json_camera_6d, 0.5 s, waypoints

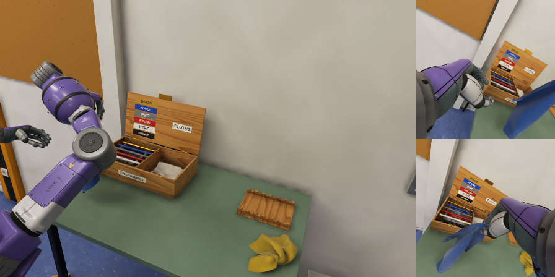R -412 -70 1031, 3 84 55, 62 -44 64, 0, tips 15 41 125, 21 51 126, 4 47 125, -12 47 121. L -637 14 1125, 83 49 27, 2 46 -89, 34, tips 15 -22 124, 21 -71 125, 4 -71 125, -12 -72 122. Base. Camera 787, 6 -89 -46
{"right": {"position": [-0.412, -0.070, 1.031], "rotation": [-0.781, -0.325, 0.533, 0.624, -0.442, 0.644], "gripper": 0.000, "thumb": [0.015, 0.041, 0.125], "index": [0.021, 0.051, 0.126], "middle": [0.004, 0.047, 0.125], "ring": [-0.012, 0.047, 0.121]}, "left": {"position": [-0.637, 0.014, 1.125], "rotation": [0.555, -0.743, -0.373, 0.020, 0.460, -0.887], "gripper": 0.034, "thumb": [0.015, -0.022, 0.124], "index": [0.021, -0.071, 0.125], "middle": [0.004, -0.071, 0.125], "ring": [-0.012, -0.072, 0.122]}, "base": [0.000, 0.000, 0.000]}

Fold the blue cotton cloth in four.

{"right": {"position": [-0.412, -0.070, 1.031], "rotation": [-0.781, -0.325, 0.533, 0.624, -0.442, 0.644], "gripper": 0.000, "thumb": [0.016, 0.054, 0.120], "index": [0.021, 0.042, 0.122], "middle": [0.004, 0.044, 0.124], "ring": [-0.012, 0.047, 0.121]}, "left": {"position": [-0.637, 0.014, 1.125], "rotation": [0.555, -0.743, -0.373, 0.020, 0.461, -0.887], "gripper": 0.034, "thumb": [0.015, -0.022, 0.124], "index": [0.021, -0.071, 0.125], "middle": [0.004, -0.071, 0.125], "ring": [-0.012, -0.072, 0.122]}, "base": [0.000, 0.000, 0.000]}
